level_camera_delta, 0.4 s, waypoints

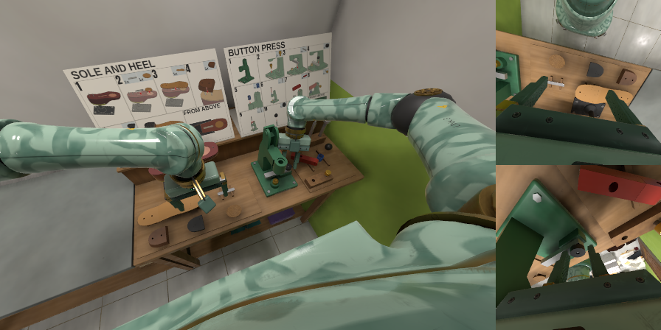R 162 527 380, -4 91 -42, 100 0 -9, 35. L -121 419 189, 0 100 0, -94 0 -35, 110. Base. Camera 601, 0 81 59, 100 0 0

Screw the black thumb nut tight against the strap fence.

R500500500501536500483 L500500500 B500500500
